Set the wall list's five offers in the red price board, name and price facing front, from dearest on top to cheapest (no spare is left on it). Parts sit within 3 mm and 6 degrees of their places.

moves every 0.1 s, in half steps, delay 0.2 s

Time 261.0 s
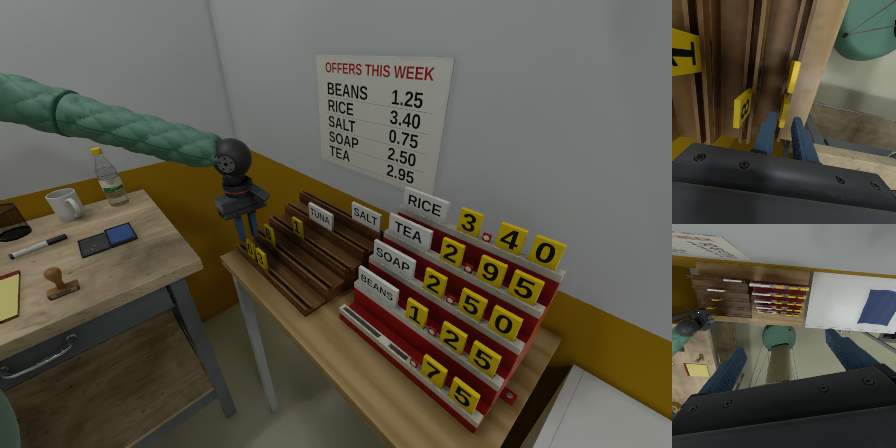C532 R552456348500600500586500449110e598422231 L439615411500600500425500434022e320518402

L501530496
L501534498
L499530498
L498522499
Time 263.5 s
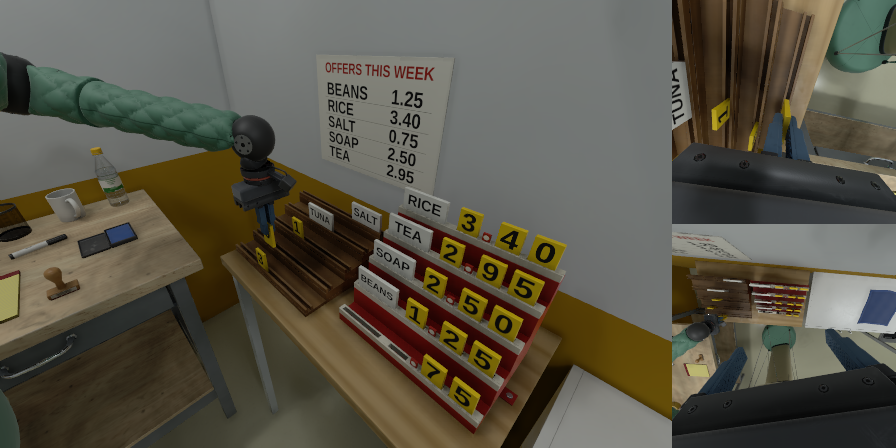C532 R553456348500600500586500449110e598421231 L462601390500600500425500434007e340520409

L581508424e605534513
L581510424e608534508
L578510427e604532503
L579512425
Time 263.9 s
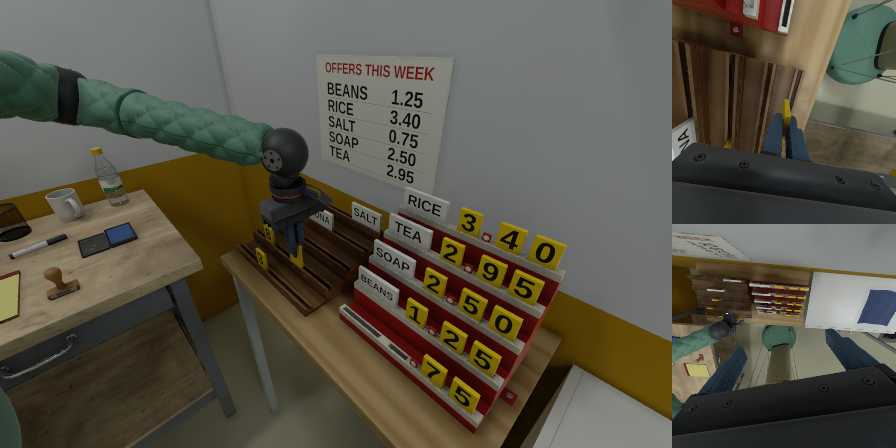C532 R553456348500600500586500449110e598422231 L479603374500600500425500433007e361526412

L578512427
L578512427
L577512425
L577514425e606530477
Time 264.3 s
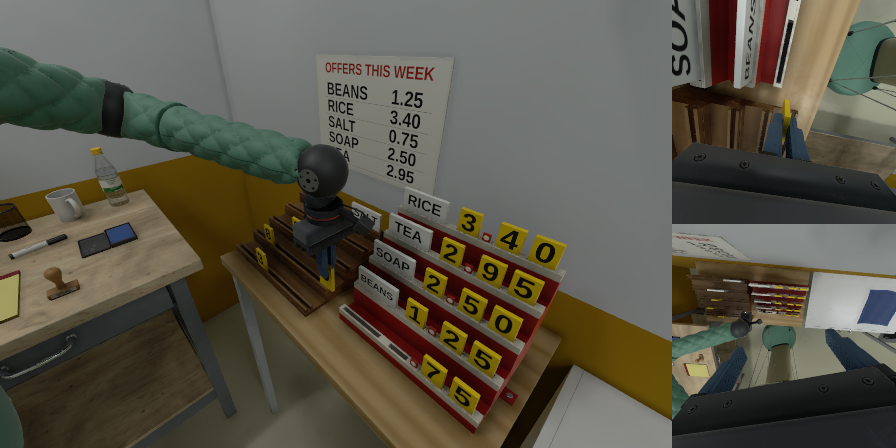C532 R553456348500600500586500449110e598421231 L497606359499600500425499434007e384533410

L578516427e605528474
L575518432e599528469
L574520430e596534464
L561522442e578528466
